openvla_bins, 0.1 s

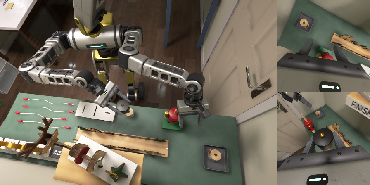R -67 65 694, 77 59 26, -51 80 -30, 56. L 223 135 665, 12 81 58, -99 10 6, 70. Base. Camera 941, -10 -41 -91

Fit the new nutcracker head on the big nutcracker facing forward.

128 128 128 128 128 128 97 128 128 128 128 128 128 161 112 128 116
